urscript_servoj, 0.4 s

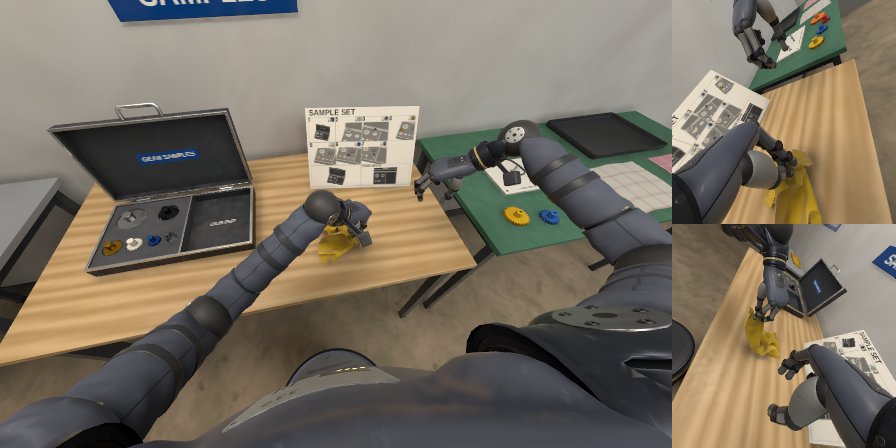R joints 24 67 -19 94 102 -75 -56, 480 -373 212, 2 4 -100, 40 91 4, 45, tips 15 17 125, 24 76 125, 6 76 125, -10 40 66, -21 39 60. L joints 36 -1 -56 95 27 -76 7, 456 -151 142, 2 -2 -100, -54 84 -3, 0, tips 13 -39 125, 25 -47 125, 6 -52 125, -10 -43 56, -22 -42 51. Torso joints 801. Base. Head -13 54. Camera 121 -16 682, 57 -13 -81, -22 -98 0
servoj([0.4259, 1.1631, -0.3322, 1.6452, 1.7730, -1.3171, -0.9855]) # right
rq_move(136) # right
set_thumb([0.015, 0.017, 0.125]) # right
set_index([0.024, 0.076, 0.125]) # right
set_middle([0.006, 0.076, 0.125]) # right
set_ring([-0.010, 0.040, 0.066]) # right
set_little([-0.021, 0.039, 0.060]) # right
servoj([0.6320, -0.0099, -0.9742, 1.6623, 0.4747, -1.3272, 0.1161]) # left
rq_move(255) # left
set_thumb([0.013, -0.039, 0.125]) # left
set_index([0.025, -0.047, 0.125]) # left
set_middle([0.006, -0.052, 0.125]) # left
set_ring([-0.010, -0.043, 0.056]) # left
set_little([-0.022, -0.042, 0.051]) # left
set_torso([0.801])
set_base([0.000, 0.000, 0.0000])
set_head([-0.2189, 0.9505])

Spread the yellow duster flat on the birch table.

servoj([0.4282, 1.2613, -0.2616, 1.5412, 1.9215, -1.4898, -1.1996]) # right
rq_move(135) # right
set_thumb([0.015, 0.016, 0.125]) # right
set_middle([0.006, 0.077, 0.125]) # right
servoj([0.8469, -0.0239, -1.0382, 1.7805, 0.4968, -1.4607, 0.4128]) # left
set_thumb([0.018, -0.064, 0.114]) # left
set_index([0.020, -0.038, 0.121]) # left
set_middle([0.005, -0.042, 0.120]) # left
set_ring([-0.010, -0.043, 0.055]) # left
set_little([-0.021, -0.041, 0.052]) # left
set_base([0.000, 0.000, -0.0003])
